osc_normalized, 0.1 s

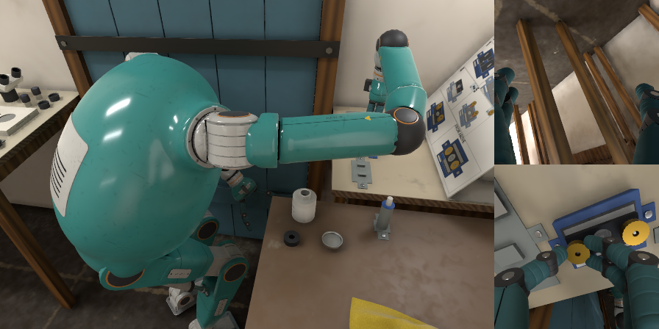R 591 -197 807, 0 2 -100, -89 -46 -1, 17, tips 0 -18 145, 12 16 146, -12 16 146. L 310 -29 457, 32 -62 -72, 92 2 40, 126, tips 0 75 145, 12 -74 147, -12 -74 147. Base. Camera -152 -727 1353, 39 67 -63, 84 -53 -5

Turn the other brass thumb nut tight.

[0.000, -0.002, 0.006, 0.004, 0.003, -0.354, 0.97, 0.000, 0.000, 0.000, 0.000, 0.000, 0.000, 0.000, 0.000, 0.000, 0.000, 0.000, 0.000, 0.000, 0.000, 0.000, -1.00, 0.000, 0.000, 0.000, 0.000, 0.000, 0.000, 0.000, 0.000, 0.000, 0.000, 0.000, 0.000]
